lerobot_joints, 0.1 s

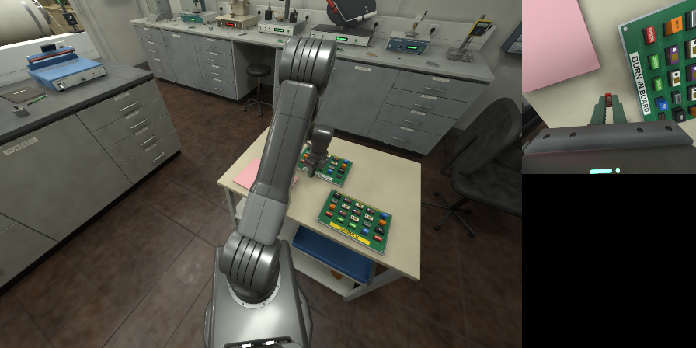R joints 28 50 87 0 44 -67, 476 -300 72, 0 0 -100, 62 -78 0, 11. Torso joints 408. Base. Camera -90 -9 737, 66 -6 -75, -9 -100 0
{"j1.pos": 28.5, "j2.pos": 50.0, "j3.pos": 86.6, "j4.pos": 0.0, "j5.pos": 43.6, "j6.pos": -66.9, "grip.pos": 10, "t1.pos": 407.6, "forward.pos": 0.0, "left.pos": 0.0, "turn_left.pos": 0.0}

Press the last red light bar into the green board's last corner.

{"j1.pos": 33.8, "j2.pos": 53.1, "j3.pos": 79.0, "j4.pos": 0.4, "j5.pos": 47.7, "j6.pos": -77.4, "grip.pos": 0, "t1.pos": 407.6, "forward.pos": -0.1, "left.pos": -0.1, "turn_left.pos": 0.0}
